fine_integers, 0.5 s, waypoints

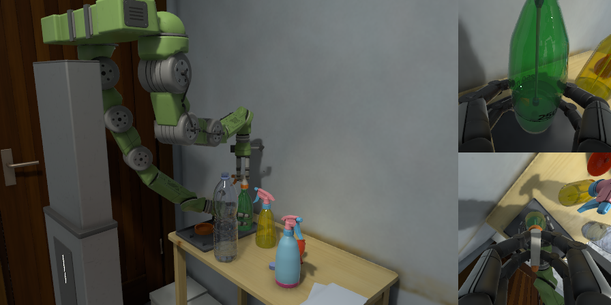R 577 -36 247, 0 -2 -100, -75 -66 1, 9, tips 19 -10 146, 18 15 146, -18 13 145, -18 -12 145. L 578 -41 64, 73 -61 -29, -64 -77 0, 67, tips 18 43 146, 18 -39 142, -18 -40 141, -18 44 146. Base. Camera -505 -1035 681, 69 69 -22, 71 -71 -1
57706,-3581,24689,28480,-12874,103,901,1865,-1026,14612,1842,1475,14596,-1842,1317,14512,-1842,-1197,14503,57844,-4096,6381,21092,-7643,15567,6653,1806,4329,14620,1842,-3924,14235,-1842,-3956,14116,-1842,4431,14631,0,0,0

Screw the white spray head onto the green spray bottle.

57547,-3619,23667,28452,-12869,71,0,1797,1743,12938,1742,-2327,12292,-1842,-2224,12305,-1842,2271,12320,57857,-4118,6403,21084,-7704,15604,5169,1806,1920,14218,1842,-799,13147,-1842,-746,12932,-1842,640,13632,8,5,1
